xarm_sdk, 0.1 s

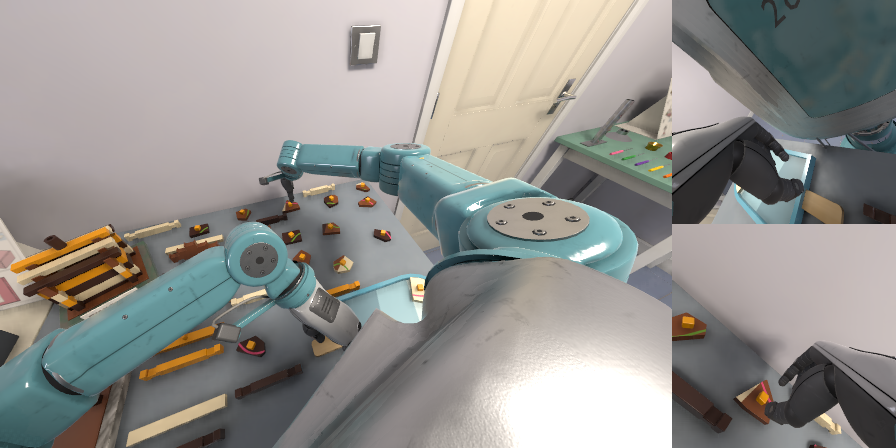R 639 -426 59, 0 0 -100, 86 -52 0, 17, tips 15 25 125, 15 69 126, 6 43 74. L 206 -150 132, 0 -1 -100, 93 37 0, 19, tips 15 -24 125, 15 -71 126, 6 -44 74. Base. Head -50 46. Camera 125 -62 550, 45 -53 -72, -77 -64 0
right.set_servo_cartesian([638.8, -425.6, 59.2, 179.9, -0.1, 58.9])
right.set_gripper_position(146)
right.move_thumb(15.3, 24.8, 124.7)
right.move_index(14.9, 69.4, 126.1)
right.move_middle(6.2, 43.2, 73.8)
left.set_servo_cartesian([205.5, -150.3, 132.4, -179.8, 0.3, 111.7])
left.set_gripper_position(164)
left.move_thumb(15.2, -23.6, 124.6)
left.move_index(14.9, -70.6, 125.8)
left.move_middle(6.5, -43.6, 73.9)
base.move(0.0, 0.0, 0.0)
head.move(-49.9, 46.3)

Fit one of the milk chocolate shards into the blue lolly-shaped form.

right.set_servo_cartesian([641.4, -420.9, 39.2, 179.7, 0.0, 58.7])
right.set_gripper_position(64)
right.move_thumb(15.3, 30.8, 124.7)
right.move_index(15.9, 61.4, 126.1)
right.move_middle(6.4, 43.3, 73.8)
left.set_servo_cartesian([205.7, -150.2, 132.3, -179.8, 0.2, 111.7])
left.set_gripper_position(161)
left.move_thumb(15.3, -23.5, 124.6)
left.move_index(14.8, -70.4, 125.7)
left.move_middle(6.5, -43.9, 74.3)
base.move(-0.1, -0.2, 0.0)
